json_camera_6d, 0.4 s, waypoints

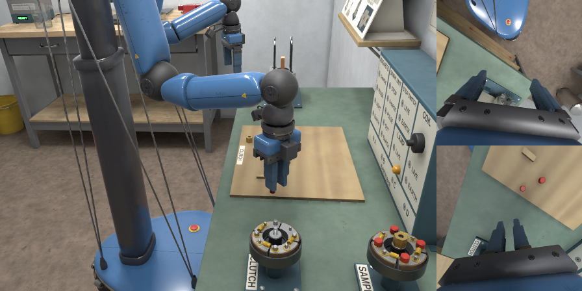R 131 82 872, 5 88 48, 83 -30 47, 21. L 53 -299 1444, 5 87 49, -30 -45 84, 94. Base. Camera 593, -5 -87 -48
{"right": {"position": [0.131, 0.082, 0.872], "rotation": [-0.562, -0.376, 0.737, 0.826, -0.304, 0.474], "gripper": 0.021}, "left": {"position": [0.053, -0.299, 1.444], "rotation": [-0.952, 0.191, -0.241, -0.303, -0.450, 0.840], "gripper": 0.094}, "base": [0.000, 0.000, 0.000]}

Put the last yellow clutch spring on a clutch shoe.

{"right": {"position": [0.163, 0.020, 1.003], "rotation": [-0.340, -0.440, 0.831, 0.939, -0.208, 0.274], "gripper": 0.021}, "left": {"position": [0.054, -0.299, 1.444], "rotation": [-0.952, 0.191, -0.241, -0.303, -0.449, 0.841], "gripper": 0.094}, "base": [0.000, 0.000, 0.000]}
